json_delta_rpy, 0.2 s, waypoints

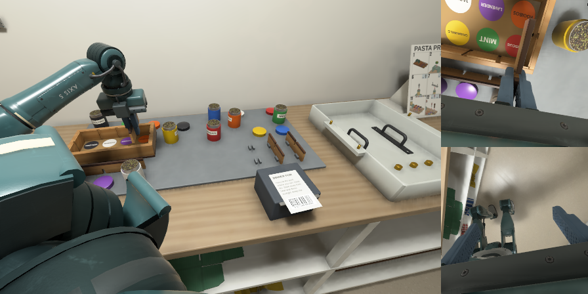R 391 -279 400, 0 0 -100, 0 -100 0, 110. L 263 594 115, 7 7 -100, 83 -56 2, 5. Base. Head 45 39. Camera 90 60 452, 55 55 -63, 70 -71 0

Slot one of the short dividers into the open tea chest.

{"right": {"position": {"x": 0.0, "y": 0.2, "z": 0.3}}, "left": {"position": {"x": -36.5, "y": 39.8, "z": 0.0}, "rotation": {"roll": 0.3, "pitch": 0.2, "yaw": 0.2}, "grip": 0.00}, "base": {"forward": -0.1, "left": 0.0, "turn_left": 0.0}}
